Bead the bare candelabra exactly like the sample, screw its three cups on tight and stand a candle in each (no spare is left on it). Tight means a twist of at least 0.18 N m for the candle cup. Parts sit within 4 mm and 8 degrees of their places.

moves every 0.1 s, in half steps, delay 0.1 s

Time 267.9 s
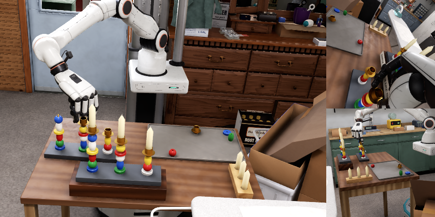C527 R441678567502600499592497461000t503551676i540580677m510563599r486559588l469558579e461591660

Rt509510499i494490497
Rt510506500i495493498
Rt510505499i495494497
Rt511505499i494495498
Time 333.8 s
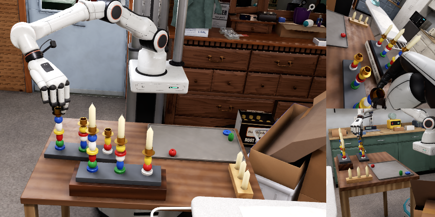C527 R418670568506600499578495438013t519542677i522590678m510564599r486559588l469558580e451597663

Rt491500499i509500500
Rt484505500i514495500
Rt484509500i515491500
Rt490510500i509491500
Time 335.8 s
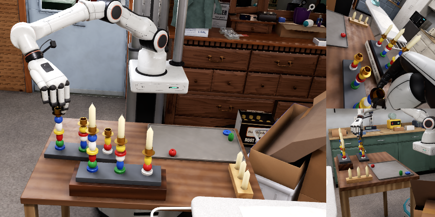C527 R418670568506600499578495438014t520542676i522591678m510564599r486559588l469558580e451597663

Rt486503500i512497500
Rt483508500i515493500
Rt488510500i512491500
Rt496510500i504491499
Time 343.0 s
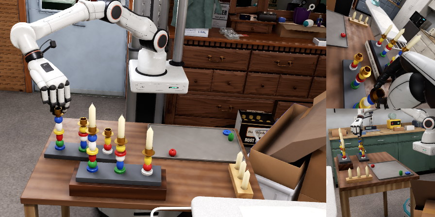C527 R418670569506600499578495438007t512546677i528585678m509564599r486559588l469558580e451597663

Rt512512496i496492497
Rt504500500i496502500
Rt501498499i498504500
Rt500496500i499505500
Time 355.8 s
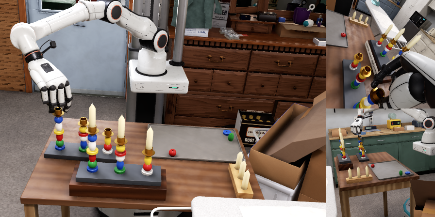C527 R417670569506600499578495438000t502552677i539580677m509564599r486559588l469558580e451597663

Rt511508499i495493498
hold
Rt511506499i496495498
Rt512507499i495496498
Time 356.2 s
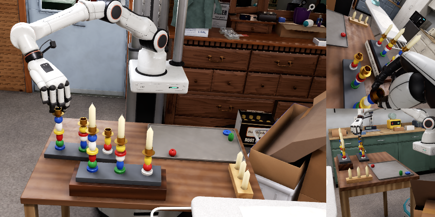C527 R417670569506600499578495438000t505551677i536579678m509564599r486559588l469558580e451597663

Rt513507498i494496497
Rt513508497i493495497
Rt513509497i493494497
Rt513510497i494493497
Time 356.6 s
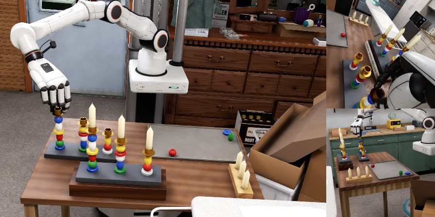C527 R418670569506600499578495438007t513546677i528585678m509564599r486559588l469558580e451597663

Ri496492497
Rt504500499i497502500
Rt501497499i498504500
Rt500496499i500505500
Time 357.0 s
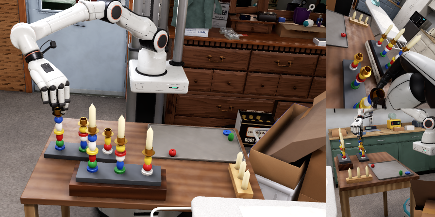C527 R418671569506600499578495438012t519543676i522589678m510564599r486559588l469558580e451597663

Rt496498500i504504500
Rt489501500i510500500
Rt484506500i515494500
Rt485510500i514491500
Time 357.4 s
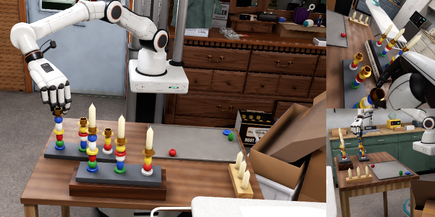C527 R418670569506600499578495438012t509543676i532590678m509564599r486559588l469558580e451597663

Rt492510500i507491500
Rt501510500i499491499
Rt508511499i494489497
Rt510511499i494490497
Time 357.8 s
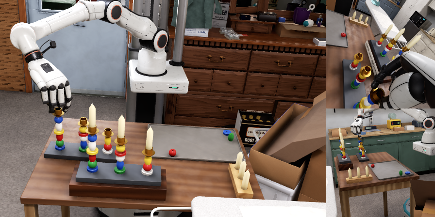C527 R417670569506600499578495438000t502553677i537578677m509564599r486559588l469558580e451597663

Rt511507499i496495498
Rt511506499i496495498
Rt512506499i495496498
Rt513507498i495495497
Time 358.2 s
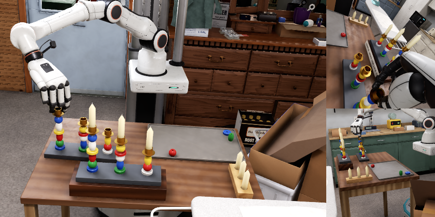C527 R418670569506600499578495438001t505550677i534581678m509564599r486559588l469558580e451597663

Rt514508498i494495497
Rt514509497i493494497
Rt513510497i493493497
Rt512511497i495492497
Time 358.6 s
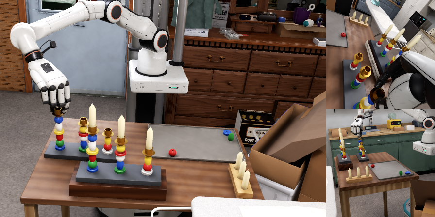C527 R418670569506600499578495438008t514545677i526586678m509564599r486559588l469558580e451597663

hold
Rt502499499i498503500
Rt500496499i499506500
Rt498496499i502505500
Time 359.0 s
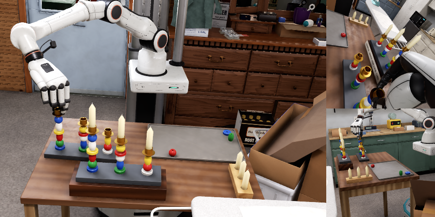C527 R418670569506600499578495438013t520543676i522590678m510564599r486559588l469558580e451597663

Rt492499500i508502500
R502498502t486504500i514496500
Rt483509500i515492500
Rt489510500i510491500
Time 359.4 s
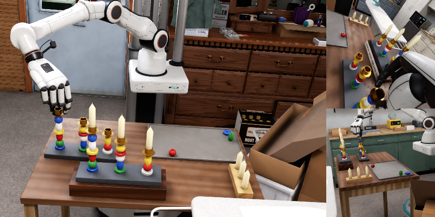C527 R418671568506600499578495438009t506545676i536588678m509564599r486559588l469558580e451597663

Rt497510500i502491499
Rt506511499i496490498
Rt510512499i494489497
Rt511507500i496494499
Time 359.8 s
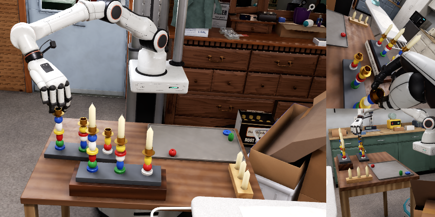C527 R417671569506600499578495438000t503553676i537578677m509564599r486559588l469558580e451597663

Ri496495498
Rt512506499i496496498
Rt512507498i494496497
Rt514507497i494495497
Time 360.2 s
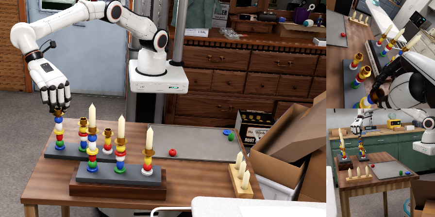C527 R417670569506600499578495438002t506549677i534581678m509564599r486559588l469558580e451597663

Rt513508497i493495497
Rt514510497i494493497
Rt512511497i494492497
Rt510512497
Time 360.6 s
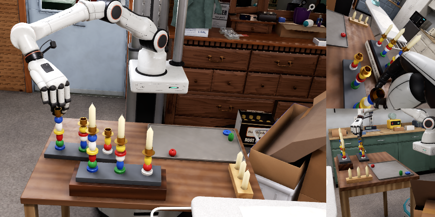C527 R418671569506600499578495438009t518545677i524586678m509564599r486559588l469558580e451597663

Rt503500499i497502500
Rt501497499i499505500
Rt499496499i500505500
Rt495498500i505503500
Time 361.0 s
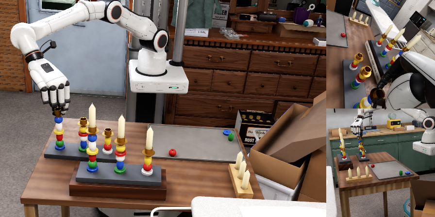C527 R418671569506600499578495438013t519542676i522590678m510564599r486559588l469558580e451597663

Rt488502500i512499500
Rt483507500i515494500
Rt485510500i513491500
Rt494510500i505491500
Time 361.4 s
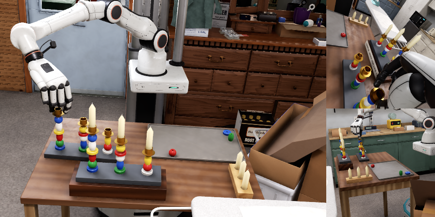C527 R418671568506600499578495438007t502547677i538586678m509564599r486559588l469558580e451597663

Rt504511499i499490498
Rt510511499i494489497
Rt512508500i495493498
hold
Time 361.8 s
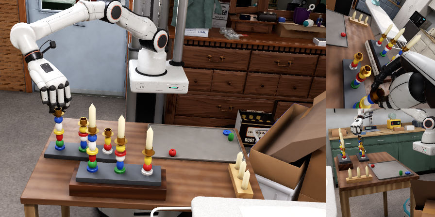C527 R417671569506600499578495438000t503553676i537578677m509564599r486559588l469558580e451597663

Rt511506499i496495498
Rt512507498i495495497
Rt513507498i494496497
Rt513508497i493495497
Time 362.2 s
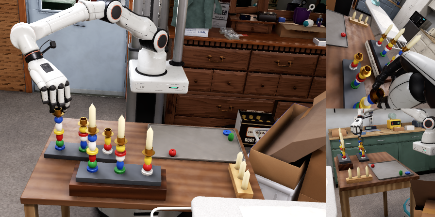C527 R418671569506600499578495438004t508548677i532583678m509564599r486559588l469558580e451597663

Rt513509497i493494497
Rt513510497i494493497
Rt511512497i495492497
Rt505500499i496502500
